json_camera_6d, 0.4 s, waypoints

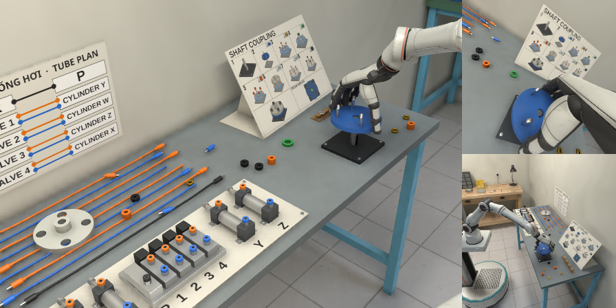R 373 -104 1519, 7 85 52, -60 -38 70, 136, tips 23 -14 175, 30 152 174, 6 149 178, -18 143 173, -40 142 149. Base. Camera 880, -4 -83 -56
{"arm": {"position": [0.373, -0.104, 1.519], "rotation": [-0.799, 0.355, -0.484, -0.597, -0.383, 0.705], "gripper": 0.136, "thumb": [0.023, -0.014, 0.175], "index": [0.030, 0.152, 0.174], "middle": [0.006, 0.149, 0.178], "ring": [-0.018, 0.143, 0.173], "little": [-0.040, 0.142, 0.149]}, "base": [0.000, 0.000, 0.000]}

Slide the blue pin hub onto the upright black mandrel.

{"arm": {"position": [0.373, -0.097, 1.523], "rotation": [-0.795, 0.363, -0.485, -0.603, -0.397, 0.692], "gripper": 0.127, "thumb": [0.020, 0.012, 0.178], "index": [0.029, 0.135, 0.179], "middle": [0.006, 0.134, 0.179], "ring": [-0.018, 0.138, 0.174], "little": [-0.040, 0.144, 0.148]}, "base": [0.000, 0.000, 0.000]}
